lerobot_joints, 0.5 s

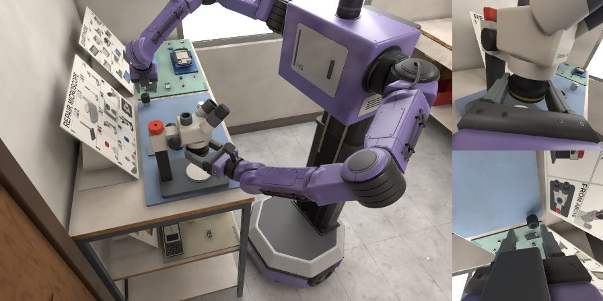R joints 115 56 43 87 -66 -94 -14, 526 -466 961, -6 -39 -92, 95 -31 7, 52. L joints 83 33 54 102 103 -45 -3, 497 -53 970, 42 -91 0, -91 -42 0, 71. Torso joints 813. Base. Camera 739 575 1607, -34 -63 -70, -88 48 0
{"right_j1.pos": 115.1, "right_j2.pos": 55.6, "right_j3.pos": 42.6, "right_j4.pos": 87.4, "right_j5.pos": -65.7, "right_j6.pos": -94.0, "right_j7.pos": -14.3, "right_grip.pos": 55, "left_j1.pos": 82.7, "left_j2.pos": 33.1, "left_j3.pos": 54.0, "left_j4.pos": 102.1, "left_j5.pos": 103.0, "left_j6.pos": -44.8, "left_j7.pos": -3.2, "left_grip.pos": 75, "t1.pos": 812.8, "forward.pos": 0.0, "left.pos": 0.0, "turn_left.pos": 0.0}

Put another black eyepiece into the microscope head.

{"right_j1.pos": 109.0, "right_j2.pos": 53.1, "right_j3.pos": 42.9, "right_j4.pos": 77.9, "right_j5.pos": -65.7, "right_j6.pos": -90.8, "right_j7.pos": -25.6, "right_grip.pos": 55, "left_j1.pos": 82.9, "left_j2.pos": 33.1, "left_j3.pos": 54.0, "left_j4.pos": 102.0, "left_j5.pos": 103.0, "left_j6.pos": -44.6, "left_j7.pos": -3.5, "left_grip.pos": 65, "t1.pos": 812.8, "forward.pos": 0.0, "left.pos": 0.0, "turn_left.pos": 0.0}
